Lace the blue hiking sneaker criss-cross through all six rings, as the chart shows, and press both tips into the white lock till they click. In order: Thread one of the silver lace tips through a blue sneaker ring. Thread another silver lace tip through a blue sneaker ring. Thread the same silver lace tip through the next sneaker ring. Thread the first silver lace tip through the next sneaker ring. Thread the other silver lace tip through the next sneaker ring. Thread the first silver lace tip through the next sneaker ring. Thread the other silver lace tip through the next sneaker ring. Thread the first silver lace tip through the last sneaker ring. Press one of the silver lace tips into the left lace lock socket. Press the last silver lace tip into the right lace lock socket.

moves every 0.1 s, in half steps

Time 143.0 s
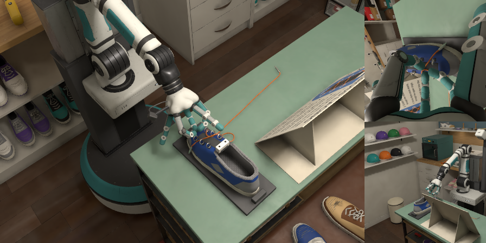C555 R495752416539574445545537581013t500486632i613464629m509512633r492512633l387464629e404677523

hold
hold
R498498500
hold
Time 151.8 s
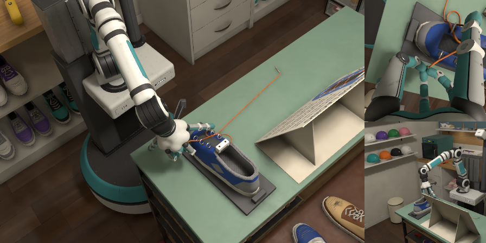C555 R484762411526596514521509403002t500489631i605466637m505507633r494503632l394465635e424679491

R500438492494498492500
R501424488489496489500
R507420480483494485500
R510428467479492483500
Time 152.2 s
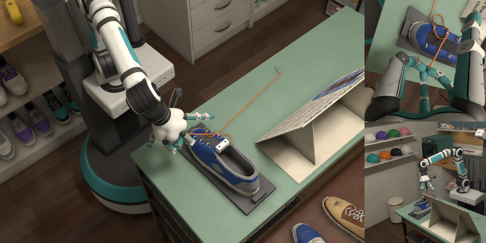C555 R486746407534594506525497403002t500489631i605466637m505507633r494503632l394465635e422677495

R510444453477492483500
R503470440477492487500
R493492434478492493500
R477514435478494499500
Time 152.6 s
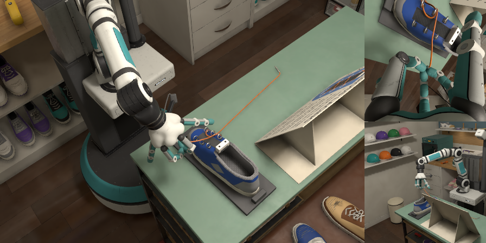C555 R486740395541591494530481406002t500489631i605466636m505507633r494503632l394465635e422678492

R461530438480498501500
R453540442480500503500l501501501
R451540442480502505500i500499500r504500498l502501502
R449536443482502505500t500502499i499500501m497496497l503501502
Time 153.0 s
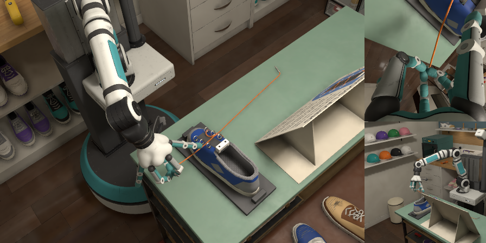C555 R477748381539590481531468411002t500489631i605466637m505507633r494503632l394466636e422679489

R449532439484502507500l503501502
R447520435484504507500i498501501
R444508431484504507500m496496497l499500499
R442502427486506509500
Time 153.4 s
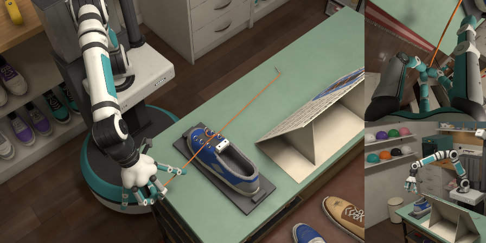C555 R465753365535589470531459414002t500489632i600467640m506506634r494503632l401468641e421681482

R442500425486506509500l497499498
R442498425486506507500
R442496427486506507500i504499497
R444498429486506509500
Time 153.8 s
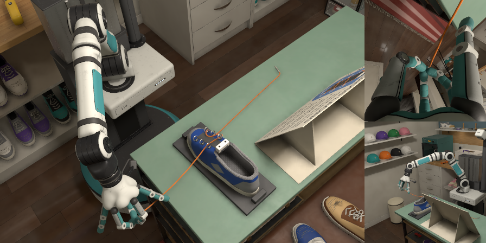C555 R451753346527587459530452417001t500489632i598468641m506506634r494503632l399467639e420685473

R450498432488504507500
R461498448490504505500
R474498467494502504500
R487498487496502502500t500501499i505498496m497497497r504500499l499499499
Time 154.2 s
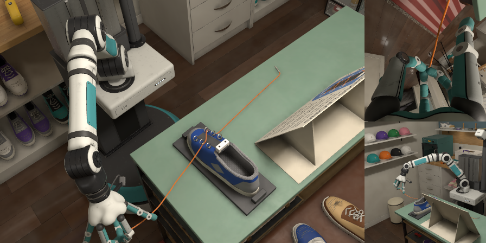C555 R444754336523586455531449419001t500489632i598468641m506506634r494503632l398467639e419689465

Ri506498495r504501499l498499498
Ri507498495l497499497
Ri508498494l496499497
Ri507498495l495498496
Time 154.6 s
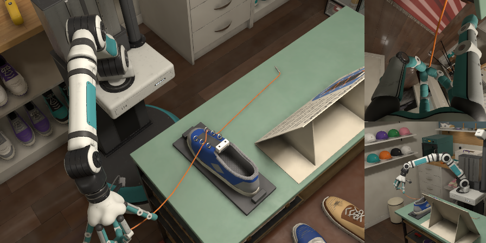C555 R443754335523586454530449420002t500489632i602467639m506506634r494503632l398467639e419689465

hold
Rl496499497
hold
hold
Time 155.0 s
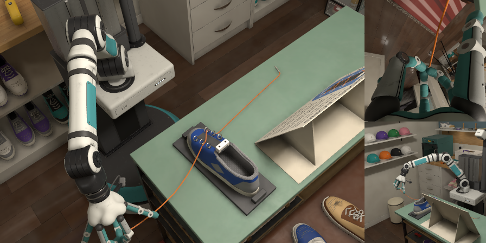C555 R443754335523586454530449420002t500489632i606466636m506506634r494503632l395466636e419689465

hold
hold
hold
hold
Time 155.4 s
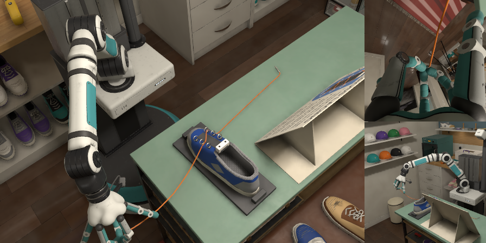C555 R443754335523586454530449420002t500489632i606466636m506506634r494503632l394466635e419689465

hold
hold
hold
hold
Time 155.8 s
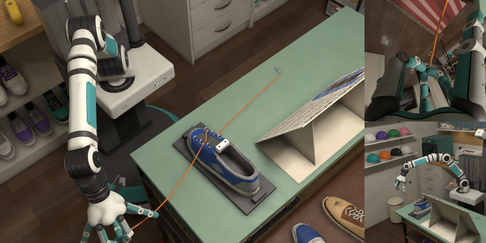C555 R443754335523586454530449420002t500489632i606466636m506506634r494503632l394466635e419689465

hold
hold
hold
hold
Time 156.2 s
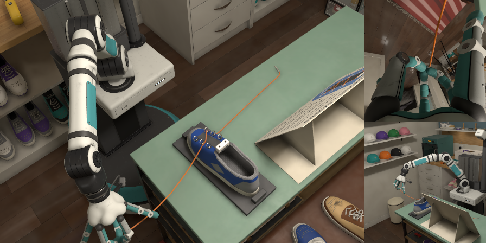C555 R443754335523586454530449420002t500489632i606466636m506506634r494503632l394466635e419689465

hold
hold
hold
hold
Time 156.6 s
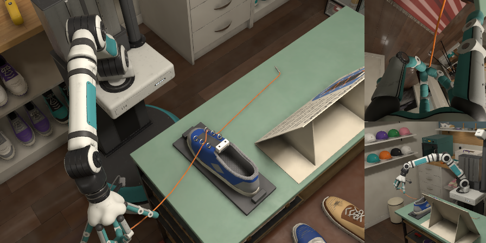C555 R443754335523586454530449420002t500489632i606466636m506506634r494503632l394466635e419689465

hold
hold
R508482508498500498500
R519464513498500496500
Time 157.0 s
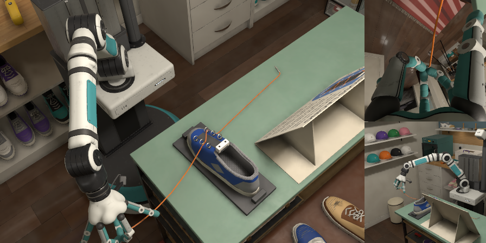C555 R444752336523585453530448420002t500489632i606466636m506506634r494503632l394466635e419688466

R533440520496500492500
R545422524493500490500
R551408527491500488500
R554406529491498488500
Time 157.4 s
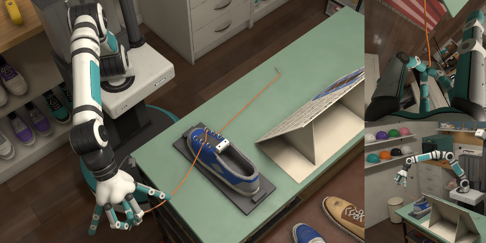C555 R453736340529581449526442422002t500489632i606466636m506506634r494503632l394466635e420685473

R556404531493498486500
R558404531493500486500
R562416533493500488500
R566438537497498490500
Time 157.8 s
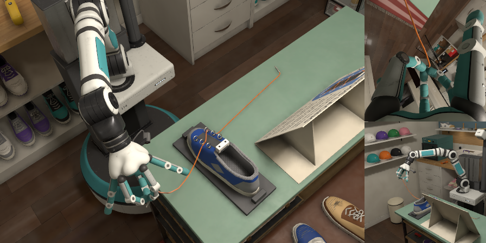C555 R469715348537575445520436426002t500489632i606466635m506506634r494503632l394466635e421682480

R572464540500496492500
R578484544502494494500
R583492548504494496500
R580498546504496496500
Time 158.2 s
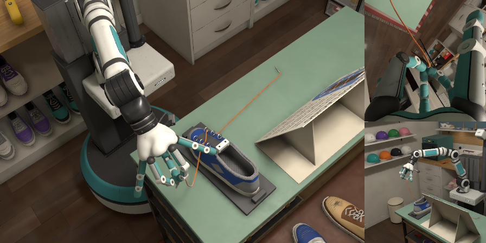C555 R487711358542574448520436425002t500489632i606466635m506506634r494503632l394466635e424681484

R568510537508500494500
R551524527514506493500
R529548511522516495500
R508568498528526495500
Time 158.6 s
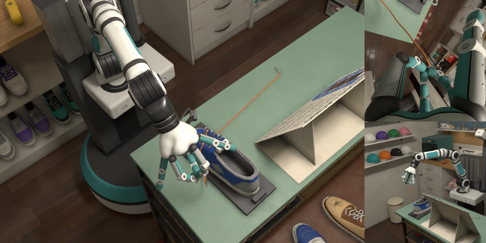C555 R497720362540579454510446416002t500489632i606466635m506506634r494503632l394466635e428681483

R496578496530532494500
R486578503532538494500r504500499
R473574517536548492500l501500500
R460570530538556492500t500502499i499500501l501500501
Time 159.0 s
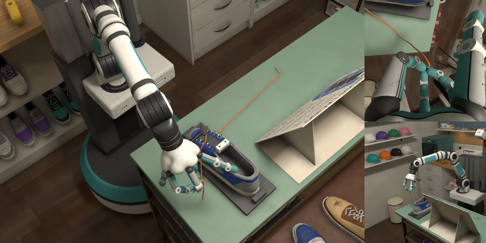C555 R493738364531588464478470407001t500489632i606466635m506506634r494503632l395466636e430683479

R454564538538558494500i498500502m496496497r504500498l502500501
R454562542534558496500i497501502l505502504
R454560546530552498500l505502503
R455554550528544503500t500503498m496496496l504502503
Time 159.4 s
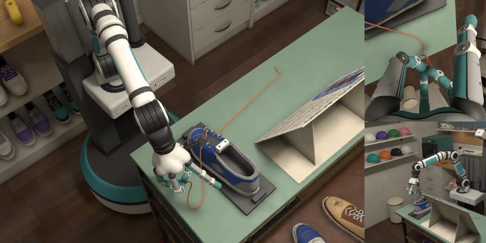C555 R484750373522594474444491418001t500489632i601467639m506506634r494502632l399467639e428682481

R453548555524534507500i501499499l503501502
R455546558520526509500r504499498l504501502
R455544560519522511500i503499498l503501502
R457542560519518511500l502501501
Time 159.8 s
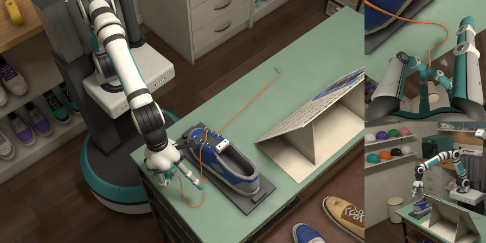C555 R472762387510599488426499433001t500489632i599468640m506506634r494502632l403469641e426680486

R461536556514514509500l503501501
R465530552513512509500l502500501
R470524548510508507500t500502499i502499499m497497497r504500499
R474520545506504506500i502499498l498499499
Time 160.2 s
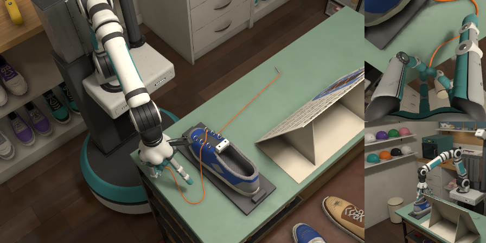C555 R465769399504600495421500439001t500489632i602467639m506506634r494502633l405469642e424679490

R474518547506502506500i503499498l497499498
R474518545506502506500t500501499l496499497
R480516535504502504500i505499496l496499497
R489512523504502502500
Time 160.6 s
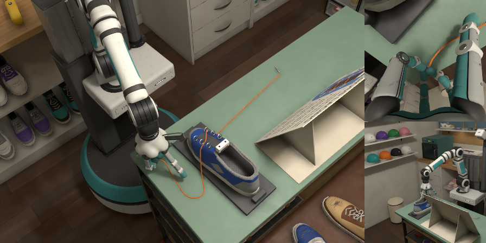C555 R461773407501600498420500440001t500489632i603467638m506506634r494502633l402468640e421677496

R498508508l497499499
R504508498
R504506494
R502502496i504498497l498500499
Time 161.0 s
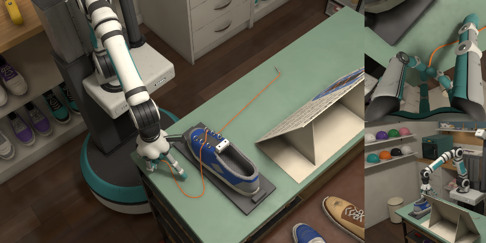C555 R461775407500600500420500440001t500489632i602467638m506506634r494502633l398467638e422677495

R500500498l496499497
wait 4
R498498500
hold
hold
Rm497498498r503500499
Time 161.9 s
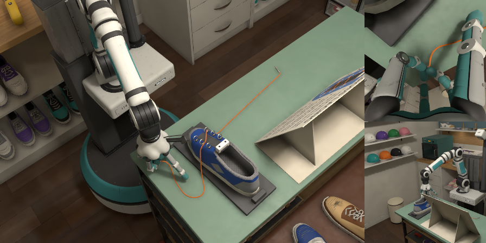C555 R462775407500600500420500440001t500489632i606465636m506506634r494502633l394466636e422678494

Rt500501500m499499500r501500500
Rt500499500m500501500r500501500
hold
Rt500498500m501502499r499502499l499500499
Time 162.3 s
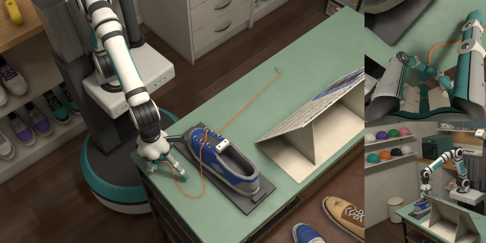C555 R462775407500600500420500440003t500488632i606465636m507507635r494503633l394466636e422678494

Rt500495500i504499497m503505499r497508500l496499497
Rt500493500i505499496m504507499r496511501l496498496
Rt500495500i505499496r497509500l493497494
Rt500498500i504499496m501503499l494498494
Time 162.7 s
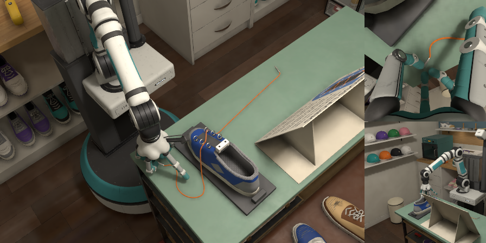C555 R462775407500600500420500440017t500482632i610465632m510513633r490512633l393465634e422678494

Rt500501500i503499497l494498494
R498498500i503499497r500501500l496499496
R498490500
R498482500500494500500
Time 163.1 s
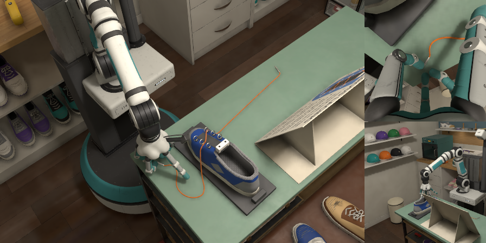C555 R462774407500600500420500440018t500483632i611464631m510513632r490514632l391465633e422677494

R494474500500474500500i503499497
R490472501500452500500
R486474501500428500500
R484478501500412500500
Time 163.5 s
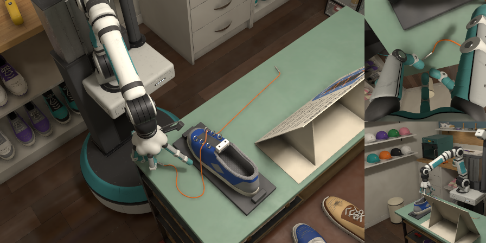C555 R459768407500600500453500412018t500483632i611464631m510514632r490514632l391465633e421677496

R484482499500406500500
R484482499500402500500
R486484501500402500500
R492486500498404500500
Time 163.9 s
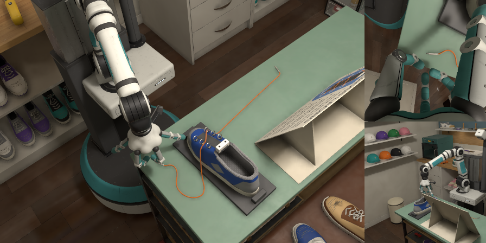C555 R457765407501600500525500403018t500483632i611464631m510514632r490514632l391465633e420677498

R502492498498404500500
R512498497498404500500
R518502499498404500500
R520502499498404500500
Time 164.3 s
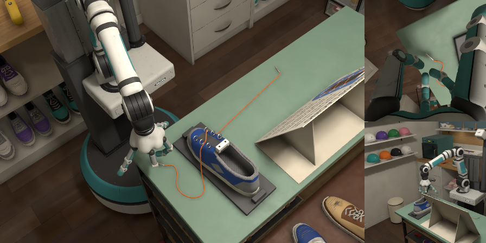C555 R460765406501600499584498446018t500483632i611464631m510514632r490514632l391465633e420677498

R520502497498404500500
R522502497496404500500
R522502497496404500500
R520502499496404500500
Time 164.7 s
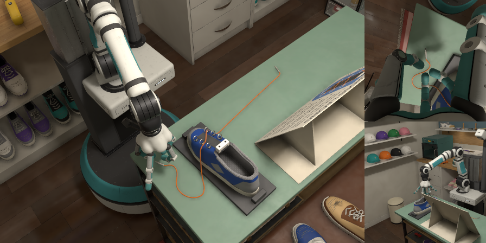C555 R465766405502600498599499517018t500483632i611464631m510514632r490514632l391465633e422677496

R520502499496406500500
R518502499496412500500
R512500499496434500500
R508500500498458500500
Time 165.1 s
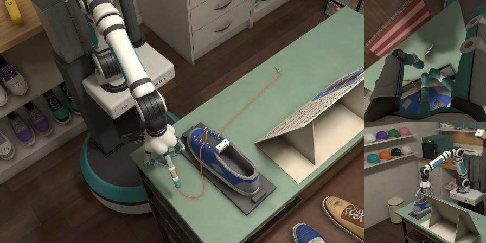C555 R468766405503600497576500566018t500483632i611464631m510514632r490514632l391465633e423677495

R502500500498478500500
hold
hold
R494510500502488500500
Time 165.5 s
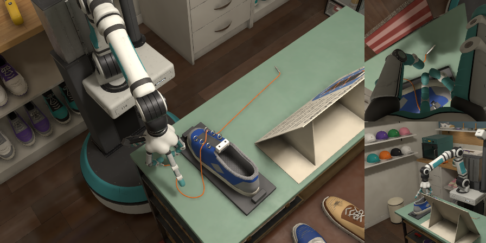C555 R469766405503600496569501573018t500483632i611464631m510514632r490514632l391465633e423677495

R490522501502474502500
R486538501504460506500
R484548503504452506500
R486544501502464504500
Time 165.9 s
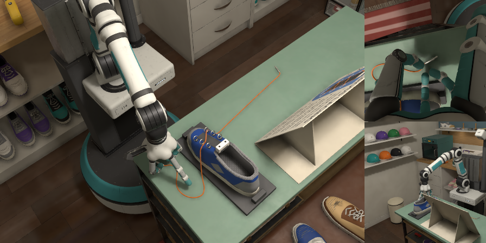C555 R466774405501600500545500589018t500483632i611464631m510514632r490514632l391465633e424678492

R490530501500480502500
R496518502500492500500
R498510500
hold
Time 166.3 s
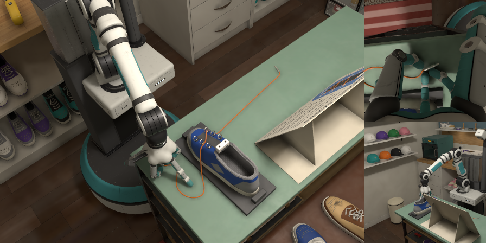C555 R465780405500600500537500593018t500483632i611464631m510514632r490514632l391465633e425679490

Rt500501500i502499498m499499500r501499500
Rt500505500m497496500r503496500
hold
Rt500505500m497496500r503496500
Rt500505500m497496500r503496500
